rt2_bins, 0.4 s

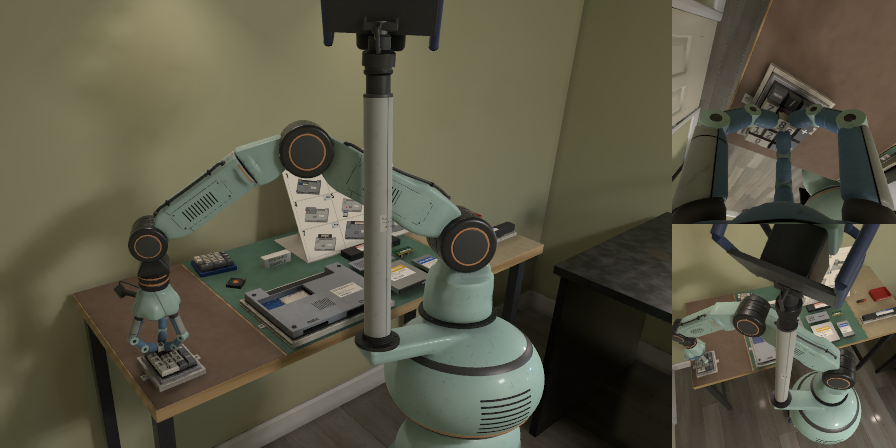R 107 613 898, 0 0 -100, 34 -94 0, 16, tips 0 -16 133, 13 7 133, -15 8 133. Base. Camera -958 622 1617, 86 -32 -39, -33 -94 3

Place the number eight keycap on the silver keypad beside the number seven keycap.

0 128 127 120 128 128 128 253 128 127 128 129 129 128 128 128 128 128 128 128
